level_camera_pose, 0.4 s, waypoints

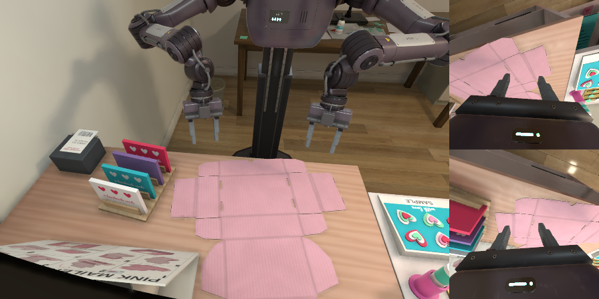R -70 522 570, 3 94 -35, 97 6 23, 60. L 279 522 530, -11 94 -33, 89 -5 -45, 60. Base. Camera 1498, -1 71 71, 100 2 0
R482630393503594465597506523060 L570630382489594467589495455060 B500500500

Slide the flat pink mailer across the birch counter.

R479636374500591459599507516020 L572637365491591459593493464008
